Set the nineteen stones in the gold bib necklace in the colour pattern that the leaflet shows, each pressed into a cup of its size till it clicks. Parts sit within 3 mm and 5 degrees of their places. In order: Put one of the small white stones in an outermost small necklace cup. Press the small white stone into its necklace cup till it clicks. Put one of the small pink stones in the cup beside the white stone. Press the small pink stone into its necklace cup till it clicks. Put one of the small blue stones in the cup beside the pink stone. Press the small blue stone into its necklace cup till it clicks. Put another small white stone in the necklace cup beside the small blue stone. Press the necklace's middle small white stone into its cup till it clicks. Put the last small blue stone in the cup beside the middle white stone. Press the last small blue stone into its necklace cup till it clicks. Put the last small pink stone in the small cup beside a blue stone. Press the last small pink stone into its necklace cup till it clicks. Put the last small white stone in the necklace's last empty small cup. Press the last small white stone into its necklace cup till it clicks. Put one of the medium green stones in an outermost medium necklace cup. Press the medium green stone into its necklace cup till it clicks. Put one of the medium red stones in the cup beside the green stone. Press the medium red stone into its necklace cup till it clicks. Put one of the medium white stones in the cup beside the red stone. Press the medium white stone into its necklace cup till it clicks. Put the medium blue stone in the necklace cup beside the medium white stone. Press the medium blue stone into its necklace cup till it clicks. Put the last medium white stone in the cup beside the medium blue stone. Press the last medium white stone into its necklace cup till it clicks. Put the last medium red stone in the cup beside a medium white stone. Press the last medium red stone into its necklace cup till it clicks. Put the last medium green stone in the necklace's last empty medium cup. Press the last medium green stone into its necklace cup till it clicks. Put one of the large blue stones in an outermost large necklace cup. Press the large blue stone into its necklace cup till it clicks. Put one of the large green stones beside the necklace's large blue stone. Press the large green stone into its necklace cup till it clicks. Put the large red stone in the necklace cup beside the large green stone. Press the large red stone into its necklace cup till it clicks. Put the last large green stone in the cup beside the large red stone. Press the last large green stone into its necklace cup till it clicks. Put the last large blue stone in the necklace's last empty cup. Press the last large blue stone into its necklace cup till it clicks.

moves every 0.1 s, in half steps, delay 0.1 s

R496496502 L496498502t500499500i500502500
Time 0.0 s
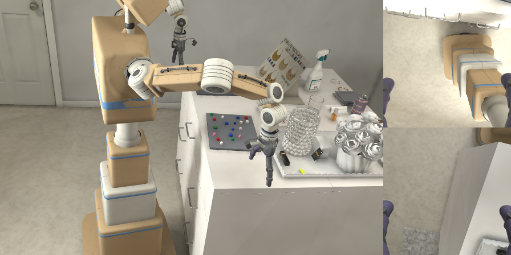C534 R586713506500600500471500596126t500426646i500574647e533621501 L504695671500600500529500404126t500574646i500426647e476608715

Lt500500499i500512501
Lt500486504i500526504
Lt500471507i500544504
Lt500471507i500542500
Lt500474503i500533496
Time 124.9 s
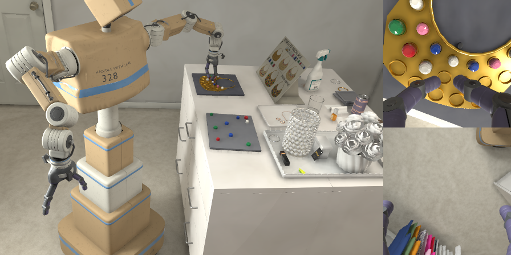C534 R423721462500600500562500579126t500426646i500574647e391627504 L557751759500600501556500417020t500519646i500482646e511660741

L535496391497514501500t500501500
L533498394497516501500t500501500
L535496394498516499500
L535496394500516500500
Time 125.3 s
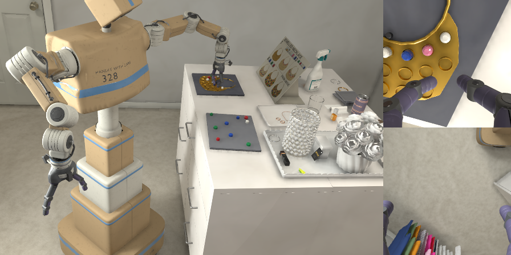C534 R423721462500600500562500579126t500426646i500574647e391626504 L567751733500600500545500411024t500520646i500480646e517660736

L534498393500518500500
L534498393500518500500
L534498393500518500500
L534496395498518499500
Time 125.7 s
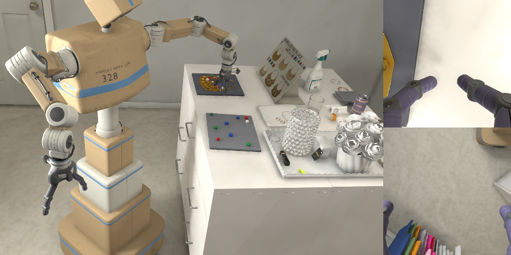C534 R423721462500600500562500579126t500426646i500574647e391626504 L575751710500600501533501406024t500521646i500480646e528662726

L534496395498518499500
L534496393500516500500e550500415
L535498391500516500500e548494404
L534498395498516499500e544490402
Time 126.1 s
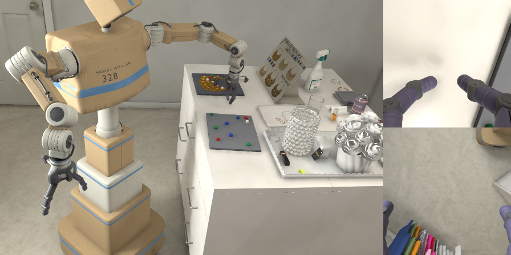C534 R423721461500600500562500579126t500426646i500574647e391626504 L583751688500600500521500402024t500521646i500480646e538662709

L533502397498516499500e538496393
L528504415501512498500
L520508434501508498500
L509506465
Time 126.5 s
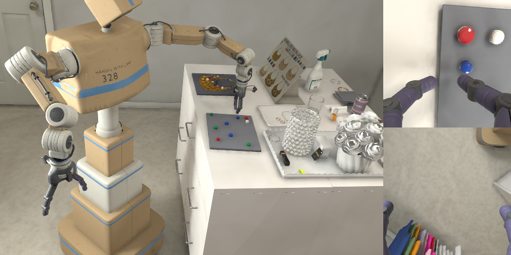C534 R423721461500600500562500579126t500426646i500574647e391626504 L590752669500600500512500401024t500521646i500480646e544663689

L502502489
L498498503498500499500
hold
hold
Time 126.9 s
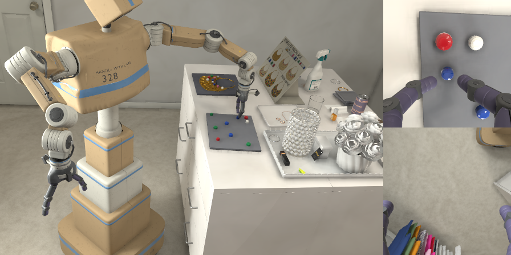C534 R423721461500600500562500579126t500426646i500574647e391626504 L590753668500600500511500401024t500521646i500480646e544663688

L497510498
L497520498
L497524501
L496520502
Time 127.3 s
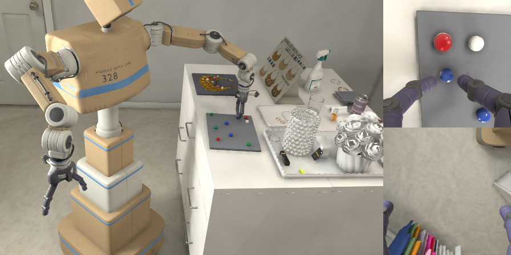C534 R423721461500600500562500579126t500426646i500574647e391626504 L590757667500600500511500401024t500521646i500480646e544665686

hold
L496500502
hold
hold
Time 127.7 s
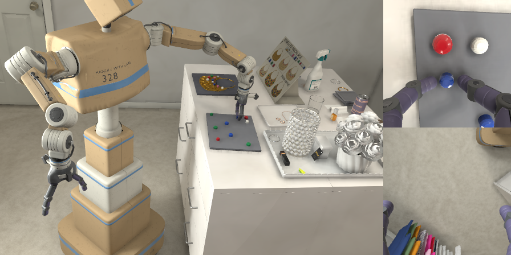C534 R423721461500600500562500579126t500426646i500574647e391626504 L590758667500600500511500401024t500521646i500480646e544666686

Lt500495500i500504500
hold
Li500504500
Lt500496500i500504500
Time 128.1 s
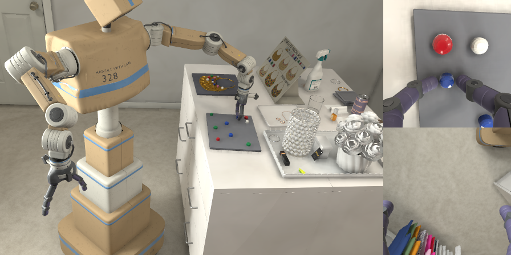C534 R423721461500600500562500579126t500426646i500574647e391626504 L590758667500600500511500401017t500517646i500483646e544666686

Lt500498500i500502500
Lt500498499i500502499
L496490502t500497499i500503499
L494472506
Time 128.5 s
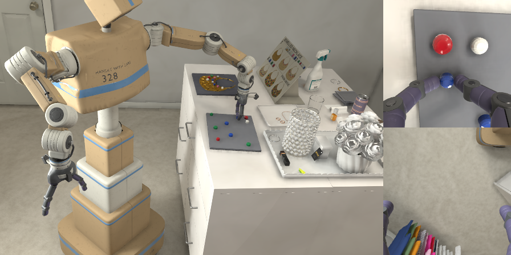C534 R423721461500600500562500579126t500426646i500574647e391626504 L590758667500600500511500401015t500516646i500484646e544666686

L490462518500498500500
L483466537500492500500
L473476559500486500500
L465482580500482500500
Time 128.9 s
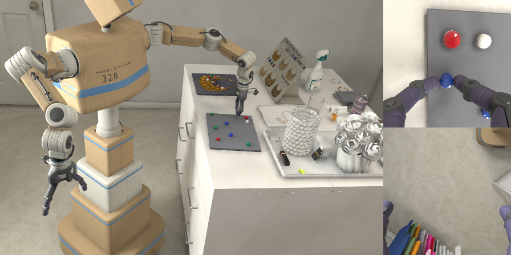C534 R423721461500600500562500579126t500426646i500574647e391626504 L587751674501600500517500401015t500515646i500484647e542662697

L462488592499478502500
L461494597499476502500
L461498597500476500500
L460498596500474500500
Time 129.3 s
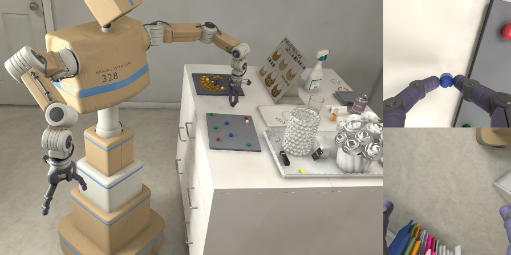C534 R423721462500600500562500579126t500426646i500574647e391626504 L580750694501600500533500406015t500515646i500484647e535661716

L461496594499474502500
L458496597501474503500
L460498596502474501500
L460498596500472500500
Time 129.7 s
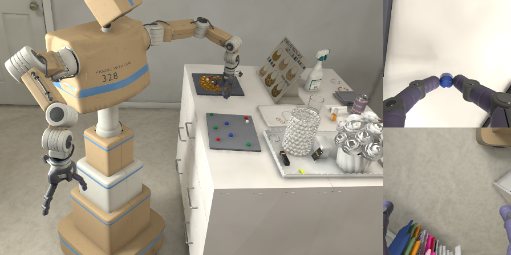C534 R423721462500600500562500579126t500426646i500574647e391626504 L572750715500600500551500414015t500515646i500484647e524661730

L462496595500472500500
L461496597502474501500
L460498596502474501500
L461498594500474500500
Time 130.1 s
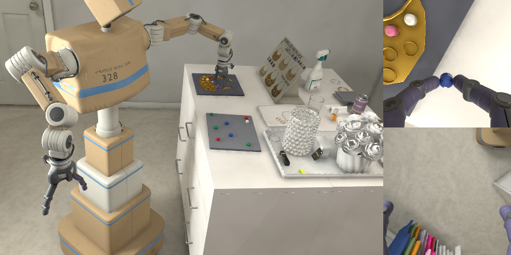C534 R423721462500600500562500579126t500426646i500574647e391626504 L564750735499600500567500425015t500515646i500484647e515660738

L461498597501474498500
L460498596501476498500
L465502585500478500500
L471504572502482501500
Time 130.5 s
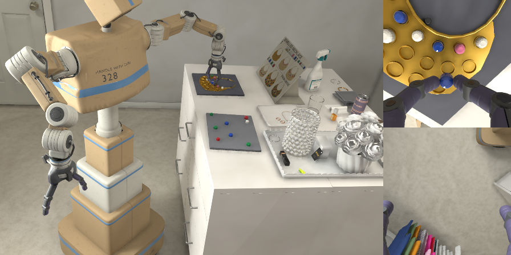C534 R423721462500600500562500579126t500426646i500574647e391626503 L556751755500600499579500439015t500515646i500484647e508659742

L479510553503488499500
L485520533
L490518518
L494508508
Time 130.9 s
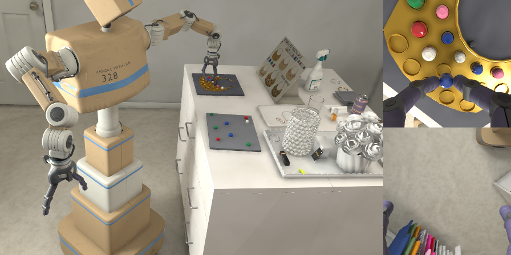C534 R423721462500600500562500579126t500426646i500574647e391626503 L553755763500600500582500443015t500515646i500484647e509660742

hold
hold
hold
L499502497
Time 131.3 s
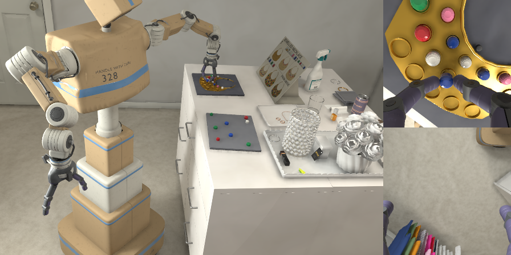C534 R423721462500600500562500579126t500426646i500574647e391626503 L552755763500600500582500443015t500515646i500484647e509660742

L501508496
L501508496
L498506499
hold
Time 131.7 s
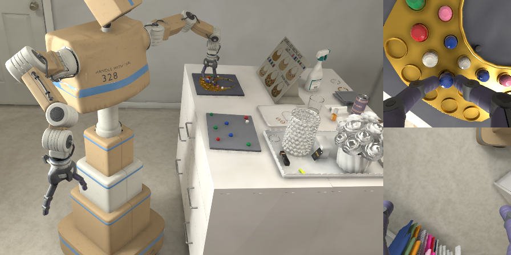C534 R423721462500600500562500579126t500426646i500574647e391626503 L553757763500600501582500443015t500515646i500484647e510660741

hold
hold
Lt500499500
L498494499i500501500
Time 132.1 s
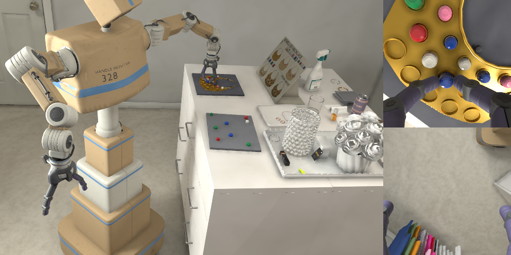C534 R423721462500600500562500579126t500426646i500574647e391626503 L553757763500600501582500443015t500515646i500484646e510660741

L498482499t500501500i500499500
L497474501t500503500i500497500
L497478501
hold
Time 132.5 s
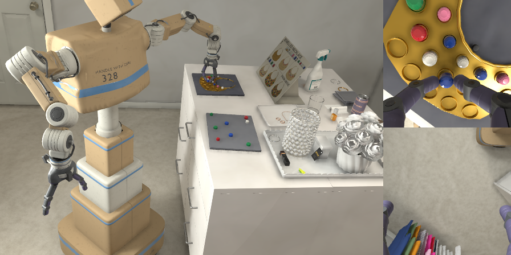C534 R423721462500600500562500579126t500426646i500574647e391626503 L553754763500600501582500443019t500518646i500482647e509659742

Lt500502500
hold
Lt500494500i500505500
L496498499t500494500
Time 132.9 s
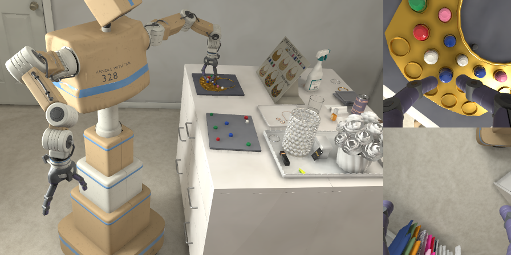C534 R423721462500600500562500579126t500426646i500574647e391626503 L553754763500600501582500443021t500518646i500481647e509659742

L494500501t500494500i500505500
L494500501t500494500i500505500
L497502501t500494500i500505500
L498506499t500494500i500505500
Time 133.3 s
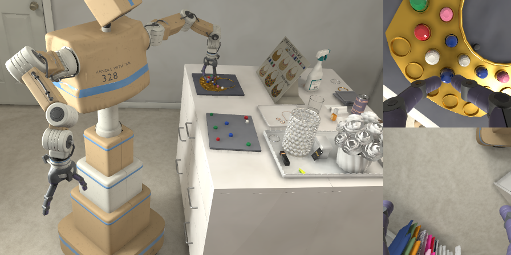C534 R423721462500600500562500579126t500426646i500574647e391626503 L553754763500600501582500443008t500511646i500487647e509659742

L498512499t500495500i500505500
L497512501t500500499i500503500
L496516502t500497499i500506498
hold
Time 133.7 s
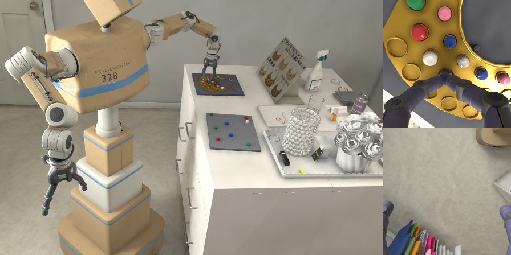C534 R423721461500600500562500579126t500426646i500574647e391626503 L553756763500600501582500443002t500507646i500488647e510660742

Lt500496499i500506498
L496512502
hold
L496508502t500498500i500505499
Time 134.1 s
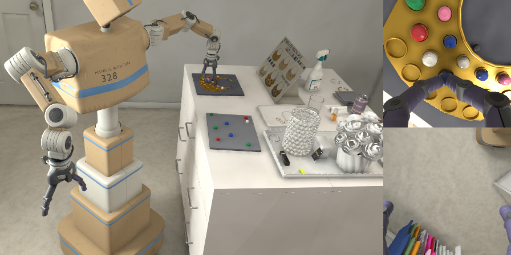C534 R423721461500600500562500579126t500426646i500574647e391626503 L553756763500600501582500443002t500507645i500488647e510660742

L496490502t500499500i500502500
L497472498t500501500i500499500
L508470477501502498500t500503500i500496500e490498508
L519478450505506496500t500513500i500489500e491502506
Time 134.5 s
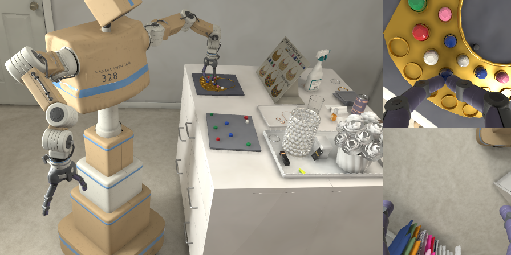C534 R423721462500600500562500579126t500426646i500574647e391626504 L553753762500600501582500443002t500507645i500489647e508659743

L529484425510508492500t500513501i500492500e495502504
L535488408511510491500e507502497
L540494401511510491500t500504500e523502487
L540498404511512491500e535504480
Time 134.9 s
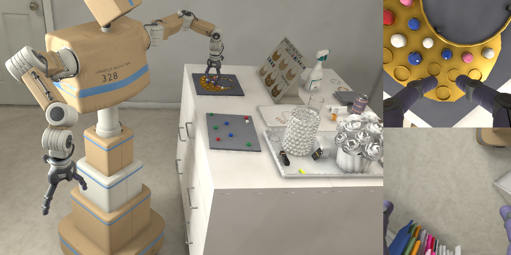C534 R423721462500600500562500579126t500426646i500574647e391626503 L562751743507599509578500437024t500520646i500480647e509659742

L539498406511512491500
L539498403509512490500
L541498400509514490500
L539498403509514490500
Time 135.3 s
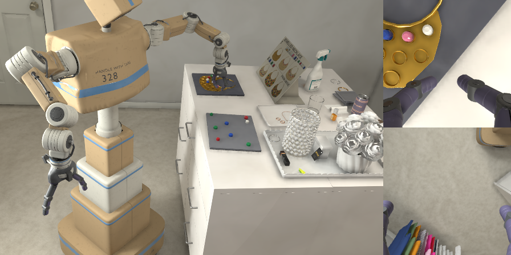C534 R423721462500600500562500579126t500426646i500574647e391626504 L571751723515598516572500430024t500521646i500480647e518660735

L538498405511512488500
L539496406511512488500
L539496403509512490500
L540498401509512490500e559506417
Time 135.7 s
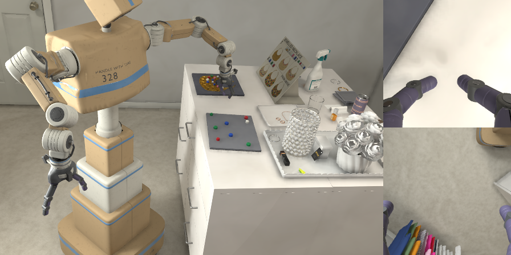C534 R423721461500600500562500579126t500426646i500574647e391626504 L581751703524595521565500424024t500521646i500480647e530662723

L540498401509510487500e553504410
L542496403509510487500
L539498406509510487500
L540500404509508487500
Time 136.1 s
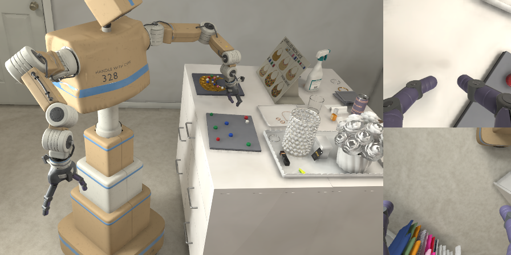C534 R423721461500600500562500579126t500426646i500574647e391626503 L590751682534590526559500419024t500521646i500480647e540664704

L539500406509506487500
L537502409507506486500
L531508422506506487500
L523510441507504490500
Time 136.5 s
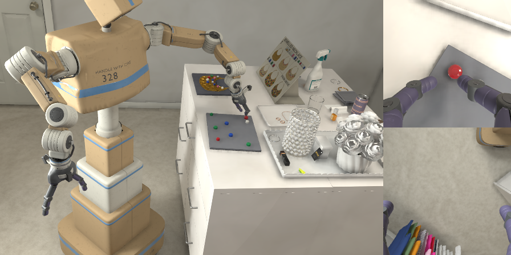C534 R423721461500600500562500579126t500426646i500574647e391626504 L599752663543585529556500417024t500521646i500480647e544667683

L512506467
hold
L499498502
hold
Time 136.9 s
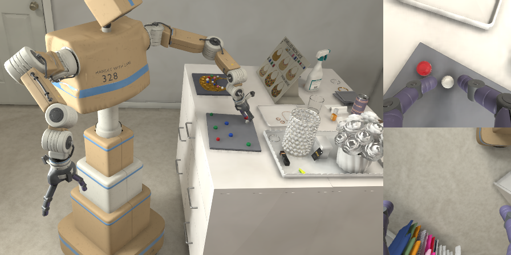C534 R423721461500600500562500579126t500426646i500574647e391626504 L601753658545584531555501417024t500521646i500480647e544668677

hold
hold
hold
hold
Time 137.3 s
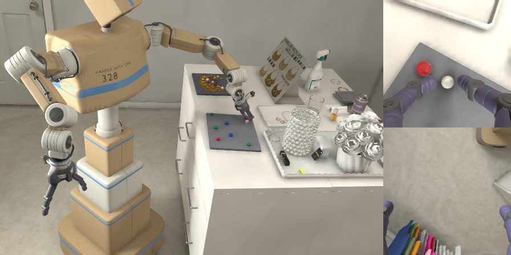C534 R423721461500600500562500579126t500426646i500574647e391626504 L601753658545584530555500417024t500521646i500480647e544668677

L498498506
hold
hold
L497496501
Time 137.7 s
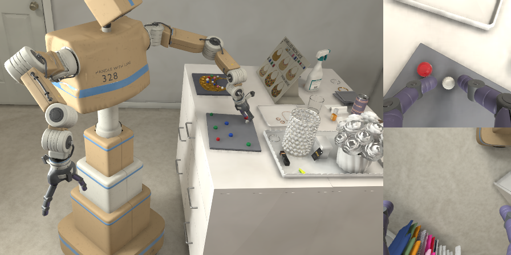C534 R423721461500600500562500579126t500426646i500574647e391626504 L601753659545584530555500417024t500521646i500480647e544668677

hold
L498504499
L500514500
L500520500
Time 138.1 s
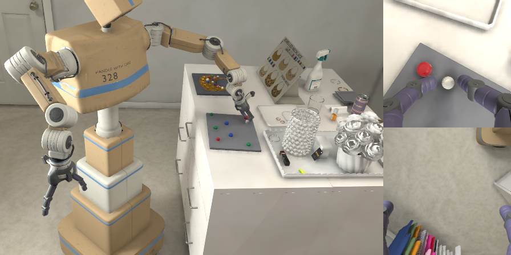C534 R423721461500600500562500579126t500426646i500574647e391626504 L601754658545584530555500417024t500521646i500480647e544669676

L499520502
L496514502
hold
hold
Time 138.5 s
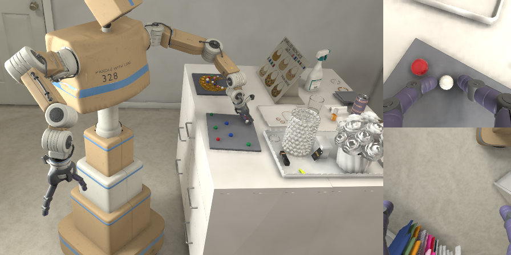C534 R423721461500600500562500579126t500426646i500574647e391626504 L601758658545584530555500417024t500521646i500480647e544671675

Lt500496500i500505500
L499498502
Lt500496500i500505500
Lt500496500i500505500
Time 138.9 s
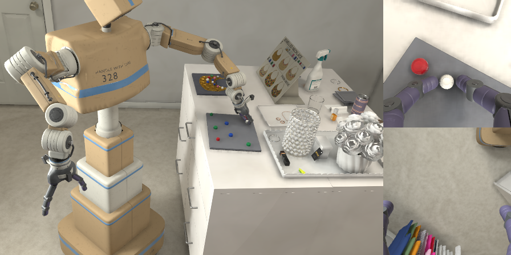C534 R423721461500600500562500579126t500426646i500574647e391626504 L601758658545584530555500417017t500517646i500484647e544671675

Lt500499500i500503499
hold
L498496503t500498499i500504498
L497482505i500504499
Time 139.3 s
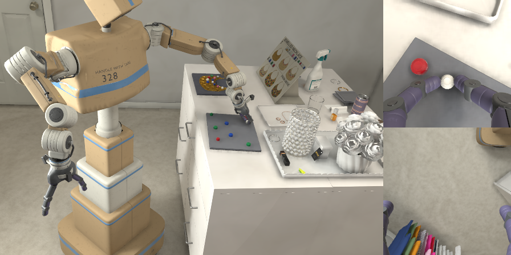C534 R423721461500600500562500579126t500426646i500574647e391626504 L601758658545584530555500417015t500517646i500485647e544671675

L493468510
L485464529498502499500
L475470551500504500500
L464478575500504500500
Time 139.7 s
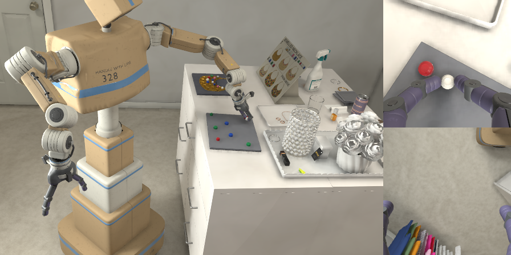C534 R423721461500600500562500579126t500426646i500574647e391626503 L599752663546584529554500416015t500517646i500485647e544667684

L457486592
L453494599
L453498599
L454498597501496503500
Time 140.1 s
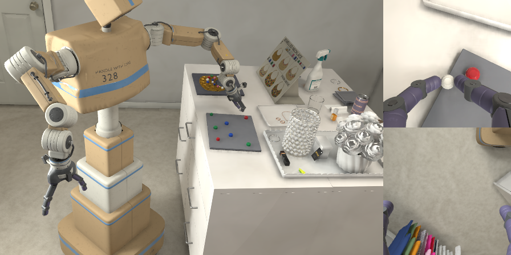C534 R423721462500600500562500579126t500426646i500574647e391626503 L591750680547584529553499415015t500517646i500485647e540665706

L452498600502492501500
L452498596500490500500
L454498594500488500500
L451498597499484502500
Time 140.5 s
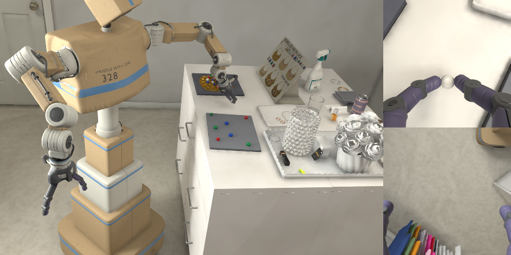C534 R423721461500600500562500579126t500426646i500574647e391626503 L581750701545584531557500418015t500517646i500485647e530663723

L452498596500482500500
L455496595500482500500
L455496595502480501500
L452498596500476500500e443494546
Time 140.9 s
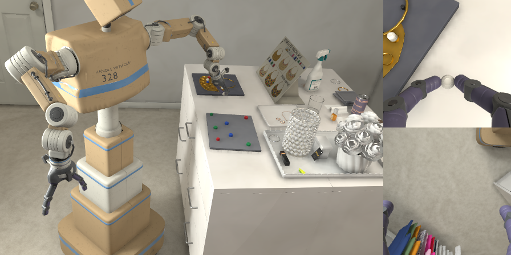C534 R423721462500600500562500579126t500426646i500574647e391626503 L571750722540584537568500426015t500517646i500485647e518661736

L454498594500476500500
L452500596500474500500
L454500594502472501500
L462502578500474500500
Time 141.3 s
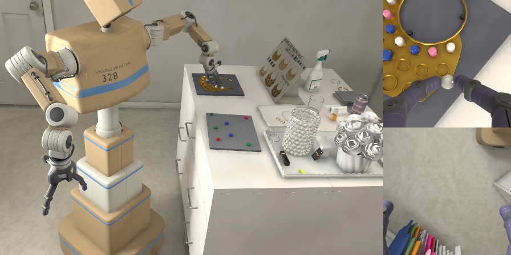C534 R423721462500600500562500579126t500426646i500574647e391626503 L559751744531584545582500442015t500517646i500485647e506659744

L471508560500478500500
L478516543500486500500e487504505
L484522528
L492514512
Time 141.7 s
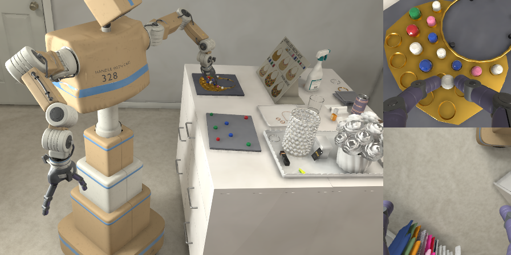C534 R423721462500600500562500579126t500426646i500574647e391626503 L555754754526584547587500451015t500517646i500485647e503659745

hold
hold
hold
L497498501
